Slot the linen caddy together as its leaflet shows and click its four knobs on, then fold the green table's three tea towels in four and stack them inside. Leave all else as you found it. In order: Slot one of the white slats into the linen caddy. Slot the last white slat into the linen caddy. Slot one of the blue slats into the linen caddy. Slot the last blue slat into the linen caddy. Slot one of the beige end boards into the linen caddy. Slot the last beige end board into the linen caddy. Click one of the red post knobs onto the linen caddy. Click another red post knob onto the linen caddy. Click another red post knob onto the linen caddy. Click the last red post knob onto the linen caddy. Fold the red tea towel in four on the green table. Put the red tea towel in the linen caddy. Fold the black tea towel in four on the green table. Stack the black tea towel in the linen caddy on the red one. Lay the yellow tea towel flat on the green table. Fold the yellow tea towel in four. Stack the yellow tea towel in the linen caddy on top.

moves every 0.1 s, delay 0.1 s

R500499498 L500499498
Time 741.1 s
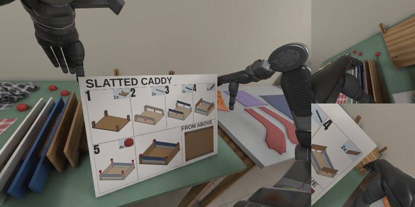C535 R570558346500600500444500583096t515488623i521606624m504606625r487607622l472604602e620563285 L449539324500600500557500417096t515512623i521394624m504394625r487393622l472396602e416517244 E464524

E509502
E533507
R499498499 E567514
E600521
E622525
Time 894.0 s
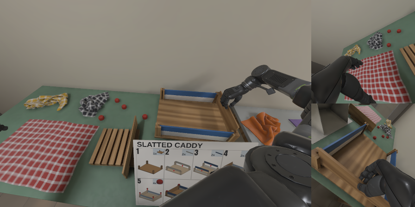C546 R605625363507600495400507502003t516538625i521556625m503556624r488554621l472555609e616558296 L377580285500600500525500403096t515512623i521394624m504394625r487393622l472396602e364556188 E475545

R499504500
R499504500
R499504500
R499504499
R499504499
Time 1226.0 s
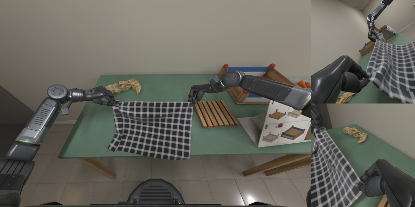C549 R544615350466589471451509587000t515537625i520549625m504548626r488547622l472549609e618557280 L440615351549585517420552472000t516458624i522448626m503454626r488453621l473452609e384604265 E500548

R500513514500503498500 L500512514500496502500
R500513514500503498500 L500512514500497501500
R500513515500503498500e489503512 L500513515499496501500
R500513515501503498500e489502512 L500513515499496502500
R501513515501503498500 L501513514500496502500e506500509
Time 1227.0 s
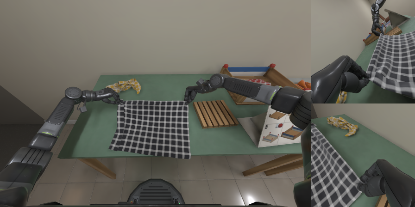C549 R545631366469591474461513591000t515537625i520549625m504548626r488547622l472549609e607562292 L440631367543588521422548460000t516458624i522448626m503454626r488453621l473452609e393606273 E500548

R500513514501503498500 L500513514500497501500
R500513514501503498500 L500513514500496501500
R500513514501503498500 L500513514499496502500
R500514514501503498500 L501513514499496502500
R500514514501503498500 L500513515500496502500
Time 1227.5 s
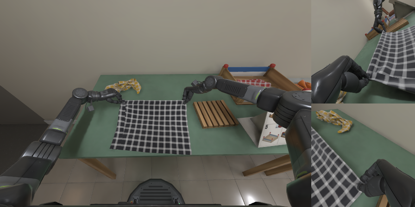C549 R545638374471593476466513593000t515537625i520549625m504548626r488547622l472549609e600566296 L440639375539589523423545455000t516458624i522448626m503454626r488453621l473452609e398606279 E500548

R500514513501503498500 L500514514500496501500
R500512512501503498500 L500512513499497501500
R500510511501503498500 L500510511499497502500
R500508508 L500507508
R500505506501501499500 L500506505500498501500
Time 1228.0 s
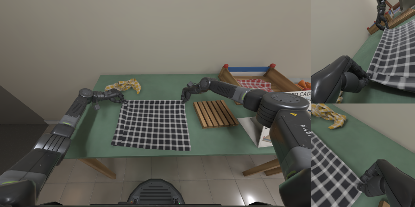C549 R545646382473594479471513595000t515537625i520549625m504548626r488547622l472549609e592571300 L440646382536590524425543450000t516458624i522448626m503454626r488453621l473452609e405605285 E500548

R501502502
hold
R501499499
L500499499
hold
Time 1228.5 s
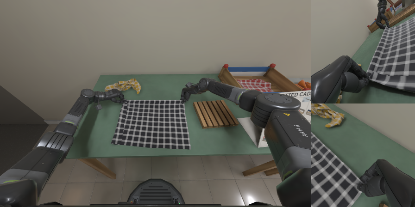C549 R545648384474594480472513595000t515537625i520549625m504548626r488547622l472549609e590572301 L440648384535591524425542448000t516458624i522448626m503454626r488453621l473452609e406604286 E500548

hold
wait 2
R500499499t501516494i500493497m500497497r500502500l500502500 Lt500491496i498510496m501501498r500498500l499498500
R501500499t501505497i501503500m500506499r499508500l499508501 L499500499t499500499i499500499m500492500r499492501l498492501
R501501499t500494499i501514501m500515500r499521502l500518500 Lt499511500i499489499m500484500r500485501l498482501
R501501500t500490499i500517500m501514500r500515500 Lt499514501m500482500r500480501l500481500
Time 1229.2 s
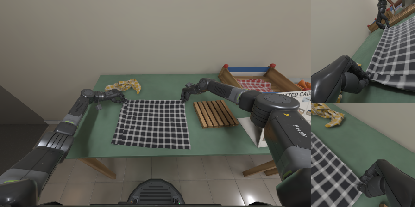C549 R545648384474594479472513595000t515536624i521550625m504551625r487552622l471554610e590573301 L440648384535591524425542448000t515461624i522448626m504449625r487448622l471447610e407604287 E500548

R500501500t500488500i500517499m500513500r501508499l501509500 L501499499t500514501i499484499m501486500r500487500l501487499
Rt500493500i500509499m500507500r501505499l501506500 L500500499t500507501i500490500r500493499
Rr500504500 Li500495500l501498500
L500499499m500499500
hold
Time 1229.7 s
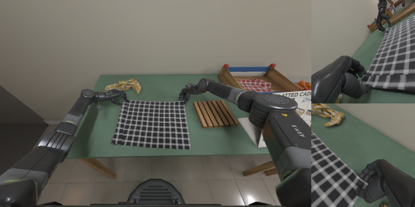C549 R545649384474594479472513595026t515526624i521568625m504567625r488568622l473569610e589573301 L440648384535591524425542448027t515474625i521433625m504433625r487432622l472430609e407604287 E500548

R500499499
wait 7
R502496500 L497497499
R505494500m500501500r500501500l500501500 L493496499
R509491501500500499500 L488494498499500501500
R511489501t500499500i500501500m500502500r500501500l500502500 L485492497499500502500t500501500i500499500m500499500r500499500l500499500
R510484501501499498500 L484488496499501503500
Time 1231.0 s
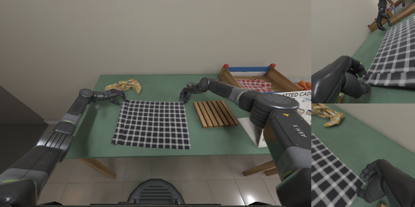C549 R547647384474594479472513595027t515526624i521568625m504568625r487569622l473570610e589573301 L437648384534591524425541448027t515474625i521433625m504433625r487432621l473430609e406603287 E500548

R507480499502497498500t500498500i500502500m500502500r500502500l500502500e507486499 L483485494498502503500
R502478496504495497500 L485484492497503504500
R500478493504494496500t500498500i500502500m500502500r500502500l500502500 L487484490497505505500
R498479491504493496500 L489482489497505505500
R498480490504493497500t500498501i500502500r500501500 L491482488497504504500t500501500i500499500m500499500r500499500l500499500
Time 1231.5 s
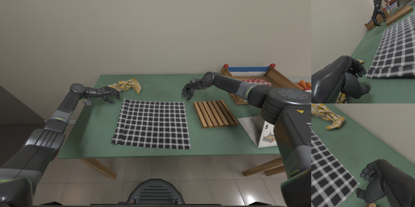C549 R550639384479596482468511594031t515524624i521570625m504570625r487570622l473572610e595566300 L429642382530594519421535450028t515475625i521432625m504432625r487431622l473429609e400599287 E500548

R497481489503494497500i500501500 L494483488498504504500
R498483490502495498500t500499500i500501500m500501500r500501500l500501500 L495485488498504503500
R498487491502497498500 L497488490498503502500
R499492493501498499500 L499491493499502502500
R499495496 L500495496
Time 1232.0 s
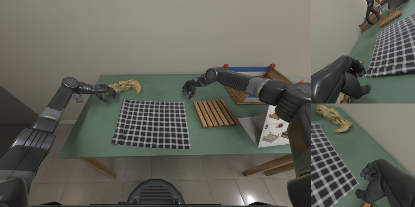C549 R549630380486598486459507591035t515522624i521572625m504572626r487572622l472574610e600560297 L425634376524596513415528454030t515475625i521431625m504431625r487430622l472428609e394596285 E500548

R500498498500499500500
hold
hold
B504502500
B514508500
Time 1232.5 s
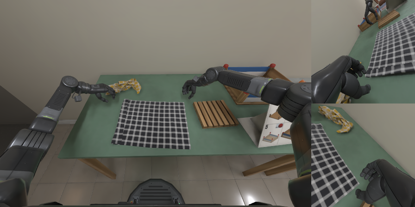C549 R549628379487598486457507590035t515522624i521572625m504572626r487572622l472574610e601559297 L425632375523597513414526455030t515475625i521431625m504431625r487430622l472428609e394595284 E500548

B524514501
L498502503 B529517501
B525514501
B514508500
R503496495 L502495495500500500500
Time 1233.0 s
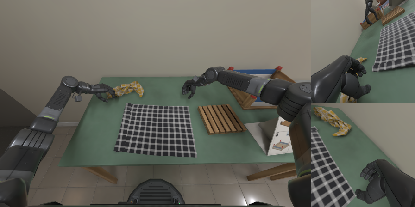C549 R548629379487598486457507590035t515522624i521572625m504572626r487572622l472574610e600559298 L425633375523597513414526455030t515475625i521431625m504431625r487430622l472428609e393595286 E500548

hold
hold
hold
hold
hold
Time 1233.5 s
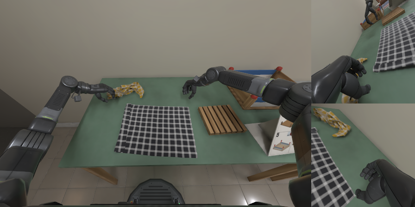C549 R548628380487598487457506590035t515522624i521572625m504572626r487572622l472574610e600559299 L424631375523597513414526455030t515475625i521431625m504431625r487430622l472428609e393596286 E500548

hold
hold
L501497496
hold
R498499497500499500500 L503499500
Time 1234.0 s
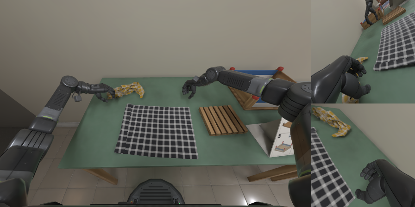C549 R549628379487598486457507590035t515522624i521572625m504572626r487572622l472574610e601559297 L425632375523597512414526455030t515475625i521431625m504431625r487430622l472428609e394595284 E500548

R494500492500497500500 L508499500500502501500
R491500485501495500500 L514499499500503501500t500501500i500499500m500499500r500499500l500499500
R488499477502493500500 L521498497499504502500
R484498471502491500500t500499500i500501500r500501500l500501500 L526498496499506503500t500502500i500499500m500498500r500499500l500498500
R481498467502489499500 L530498497499507503500i500499500m500499500
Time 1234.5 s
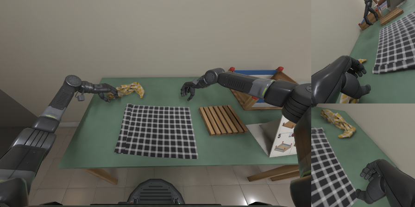C549 R545629373488598487451506587035t515522624i521572625m504572626r487572622l472574610e603559295 L430632374522597511412524458031t515476625i521430625m504430625r487429622l472428609e395596285 E500548

R478499465502488499500m500501500e508495493 L532498498499507503500t500502500i500499500m500499500r500499500
R477499465502487499500e506495495 L533499498500507503500i500499500l500499500
R478499466503487500500t500499500r500501500l500501500e505497496 L532499497500507503500i500498500m500499500r500498500l500498500
R477500465502487500500e505499496 L532500496499507503500t500501500m500499500
R477499465502488500500i500501500m500501500e501500499 L532497497499507503500t500502500m500498500r500498500
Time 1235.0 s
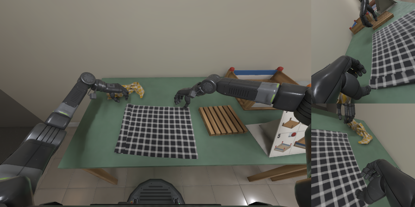C549 R534629356493599489433503575037t515521624i521573625m504573626r487573622l472575610e607556291 L446633373517598507406519470035t515478625i521428625m504429625r487428622l472426609e402596290 E500548

R476500465502487499500e500499500 L533499496499507503500
R476499467503487499500t500499500l500501500 L532497498499507503500i500499500m500498500r500499500l500499500
R476501466502487499500 L532500497499508503500
R476501466502487500500i500501500m500501500r500501500 L532499497499508503500t500502500i500498500m500499500r500499500l500498500
R475501466502486500500 L532499496499507503500m500499500
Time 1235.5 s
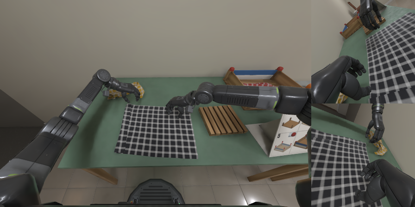C549 R521629339496600493418501557039t514520624i521574625m504574626r487574622l472576610e607556292 L463632372512599503402513482039t515480625i521427625m504426626r487426622l472424609e411595296 E500548

R474501466503486499500t501499500l500501500 L532499496499506503500
R474501467503486499500e488499510 L531501497500505503500
R474502467502487500500 L532504496500504502500
R474504469502488500500 L531506496500504502500
R474509469502488501500 L530508496500504502500
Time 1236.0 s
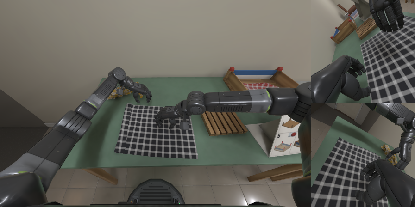C549 R509630324499600497407500537040t515519624i521575625m504575626r487575622l472577610e603557296 L478633371507600501401507492041t515481625i521425625m504425626r487425622l472423609e422593301 E500548

R475513471502488501500 L529510497501503502500
R476518472501488501500 L526515497501503502500
R478523475501488501500 L522520497500504502500
R482527481502490501500 L516523497500503502500
R489529488501494500500e486517505 L509523498
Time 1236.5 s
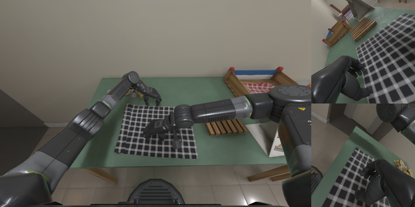C549 R495638308498600499401498514041t515519624i521575625m504575626r487575622l472577610e593565301 L494641369503600500400503500041t515481625i521425625m504425626r487425622l472423609e434593304 E500548

R495527493501497500500 L503522499
R498522497 L500517499
R499514499 L500510499
R500506499 L500504498
R500501499
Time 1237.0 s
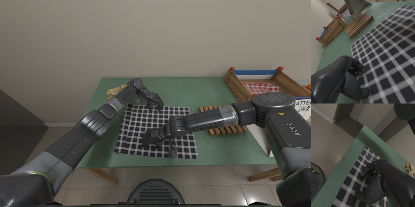C549 R492650305498600501400498508041t515519624i521575625m504575626r487575622l472577610e589573302 L496651369502600500400502501041t515481625i521425625m504425626r487425622l472423609e439595303 E500548

hold
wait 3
R499499500 L499498500
hold
hold
L500499499
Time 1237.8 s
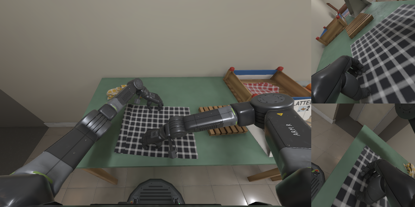C549 R492651305498600501400497508041t515519624i521575625m504575626r487575622l472577610e589573302 L496651369502600500400502501041t515481625i521425625m504425626r487425622l472423609e440595303 E500548

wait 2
R500501499 L500500499
R500502499 L500501499
R500503499 L500502499
R499503499 L499502499
R499503499 L499502499
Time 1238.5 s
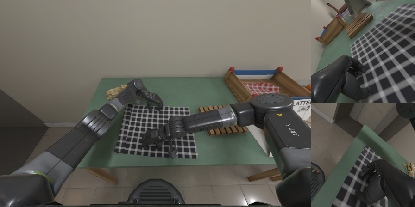C549 R492652305498600501400497508041t515519624i521575625m504575626r487575622l472577610e588574302 L496652369502600500400502501041t515481625i521425625m504425626r487425622l472423609e440595303 E500548

R499503498 L499502499
R500503498 L500503499
Rt500501501
L499503498
Lt500499500
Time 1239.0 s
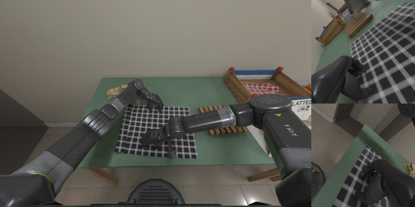C549 R492653306498600501400498508041t514518624i521575625m504575626r487575622l472577610e588574302 L497653370502600501400502501042t515482625i521425625m504425626r487425622l472423609e441594304 E500548

Lt501498500
Rt501501500
Rt501503500i500498500m500497500r500497500 Lt501497500i500502500m500503500r500502500l500501500
Rt500506500i500495500m500494500r500494500l500497500 Lt500494500i500505500m500505500r500505500l500504500
R500503499 Lm500505500
R500502499i500495500m500494500r500494500l500497500 Li500505500m500506500r500505500l500504500
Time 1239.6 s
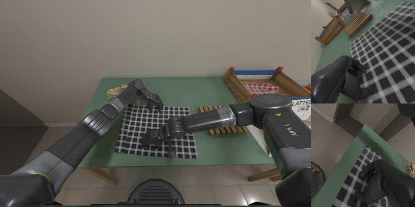C549 R492653306498600501400498508037t515519625i521571625m504571626r487571622l472576610e588574303 L496653370502600501400502501037t515481625i521428625m504429626r487428622l472425609e441594304 E500548

Rt500506500i500495500m500494500r500494500l500496500 Lt501494500i500505500m500506500r500505500l500505500
Rt500507500i500495500m500494500r500494500 Li500505500m500506500r500505500
Ri500495500m500494499r500494500l500496500 Lt501494500i500505500m500506500r500505500l500505500
Rt501507499i500495500m500494499r500494500l500495500 L499502498t500493500i500505500m500506500r500505500l500505500
Rt501508499i500495500m500494500r500494500l500495500 Li500505500m500506500r500505500l500506500
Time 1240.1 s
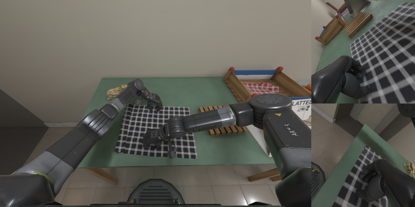C549 R492653306498600501400498508023t514524625i521564625m504562625r487562622l472571610e588574302 L496653370502600501400502501025t515476625i521436625m504437626r487436622l472432609e441594304 E500548

Ri500495500r500494499l501494500 Lt500493500i500505500m500506500r500505500l500506500
Rt500506500i500495500m500495500r500494499l501494499 Lt501493500i500505500m500506500r500505500l501506500
Rt500505500i500495500m500495500r500494500l500494500 L499503498t501492499i500505500m500506499r500505500l501506500
Rt500505500i500495500m500495500r500495500l500494500 Lt501492499i500506500m500506499r500506500l500506500
Rt500506500i500494500m500495500r500495500l500495500 Lt500492499i500506500m500506500r500506500l500506500
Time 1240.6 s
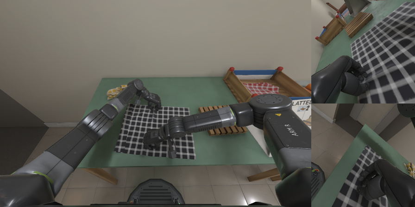C549 R492653306498600501400498508008t514532625i521556626m504554625r487553622l472561609e588574302 L496653370502600501400502501009t515468625i521443626m504447625r487444622l473441610e441595304 E500548

Rt501506500i500494500m500494500r500495500l500494500 Li500506500r500506500l500506500
Rt501506500i500494499m500495500l500494500 Lt500494500i500506499m500504500r500506500l500506500
Rt501507500i500494499l500494500 Lt500494500i500506499r500505500l500505500
R500503499t500507500l500494500 Lt500493500
Rt500508499 Lt502485495i499508497m500505498
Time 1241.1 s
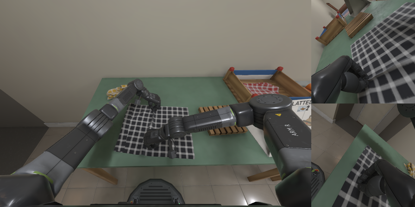C549 R492653306498600501400498508000t515538625i521549625m504547626r487547622l472552610e588574302 L496653370502600501400502501000t514464626i522450626m504451626r487452622l472450610e441595304 E500548

R500503499t501509499 Lt504471487i497515493m501509495
Rt502515495i499493497m501496498 Lt506459478i496522489m501512493
R500502499t504528487i498486494m501492496 Lt506460479
Rt506539478i497479490m502489494 Li494517491
Li496519490
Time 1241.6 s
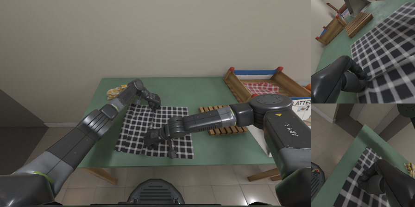C549 R492653306498600501400498508000t513542625i520548625m503546625r487547622l472549610e588574302 L496653370502600501400502501000t514461625i522453625m506452626r487453622l472451610e441594304 E500548

Rt507536480
R500501499
R500502499
L499503498
R500502499
R500503499
hold
hold
R500502499
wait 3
R498498500t507530484i498484492m502493496r500502500l500502500
R497497500499500499500t504510494i500499498m501506499r500508500l498508501
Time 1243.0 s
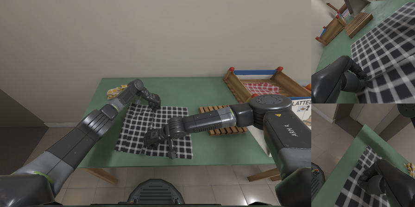C549 R492653306497600501400497508000t512545624i521547625m503546625r487547622l472549610e588574302 L497653370502600501400502501000t513461625i521452625m506452626r487453622l472451610e441595304 E500548

R496495500t503484501i501521502m500521501r498526502l499524501
R496494499t502472501i500526500m502527500r498528501l500525500
R496493499500500499500t502474502i501522501m501522501r501519500
R496493499t500483500i499513499m501513499r502508498l502509498
Rl501504499
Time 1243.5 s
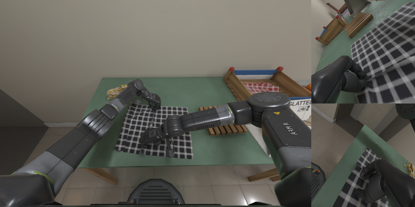C549 R490651305499600500400499508033t515524624i522572626m503572626r486574623l471574610e586573303 L497653370502600501400502501000t513461625i521452625m506452626r487453622l472451610e441595303 E500548

R499497499
hold
hold
hold
R496500500
R493500501
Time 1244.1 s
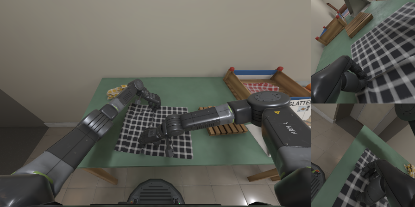C549 R489650305499600500400499508044t515517624i521577625m504577625r488576621l472578609e586572304 L497653370502600501400502501000t513461625i521452625m506452626r487453622l472451610e441595303 E500548

R492500501
R493501501500500499500
R495504500
R497505499
hold
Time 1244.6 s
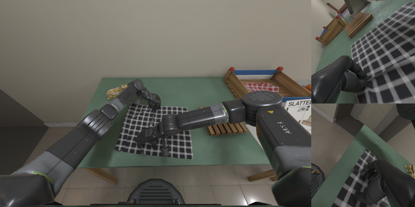C549 R486651306500600500400500508044t515517624i521577625m504577625r488576621l472578609e582573305 L497653370502600501400502501000t513461625i521452625m506452626r487453622l472451610e441595303 E500548

R500501499
hold
hold
hold
R500501499
R500502499
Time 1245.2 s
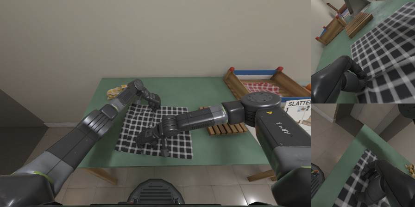C549 R486652306500600500400500508044t515517624i521577625m504577625r488577621l472578609e582574305 L497653370502600501400502501000t513461625i521452625m506452626r487453622l472451610e441595303 E500548

R500503499
R500503500
R500503500
R500504499m500500501
hold
R501503499t500501501
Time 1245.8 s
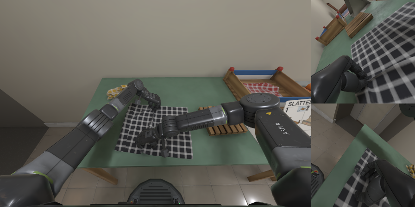C549 R486653306499600500400499508044t515517624i521576625m504576624r488577621l472578609e582575305 L497653370502600501400502501000t513461625i521452625m506452626r487453622l472451610e441595304 E500548

Ri500501501m501501501
hold
R501503499
Rm500501501
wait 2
Ri500502500
Rt500506499i500495500m500495500r500495500l500495500
hold
R501503499i500494500m500495500r500495500l500495500
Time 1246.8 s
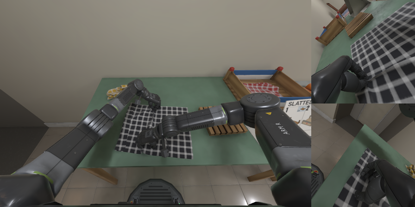C549 R485653306499600500400499508040t515519625i521574626m504574625r488574621l472576609e582575305 L497653370502600501400502501000t513461625i521452625m506452626r487453622l472451610e441595304 E500548

Rt500504500i500494500m500495500r500495500l500495500
Ri500494500m500495500r500495500l500495500
Rt500503500i500494500m500495500r500495500l500495500
Rt500504500i500494500m500495500r500495500l500495500
Ri500493500m500495500r500495500l500495500
